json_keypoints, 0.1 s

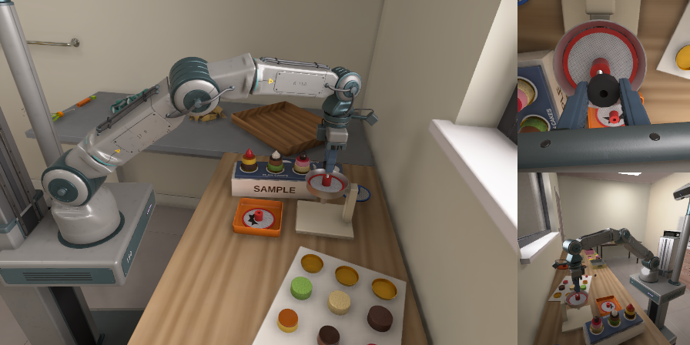R 704 88 207, -1 0 -100, -8 -100 0, 32. Base. Camera 477 -672 656, 4 85 -53, 100 -3 3
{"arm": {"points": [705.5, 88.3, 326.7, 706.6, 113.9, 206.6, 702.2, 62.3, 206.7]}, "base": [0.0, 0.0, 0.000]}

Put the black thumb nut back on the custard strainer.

{"arm": {"points": [708.7, 93.4, 313.5, 709.4, 102.8, 193.5, 708.2, 82.8, 193.6]}}
